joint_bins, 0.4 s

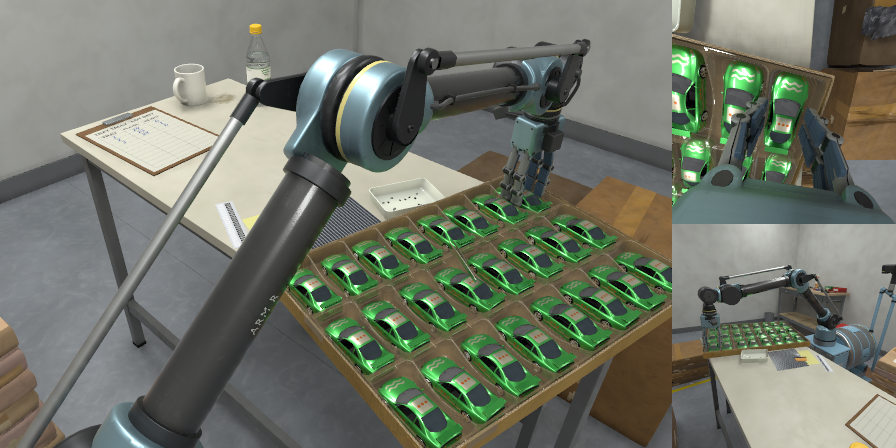R joints -1 49 101 0 89 -75, 1171 12 46, 0 0 -100, 97 -24 0, 56. Camera 189 -369 643, 60 55 -58, 68 -73 1

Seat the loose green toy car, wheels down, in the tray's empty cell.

128 127 127 128 128 128 138
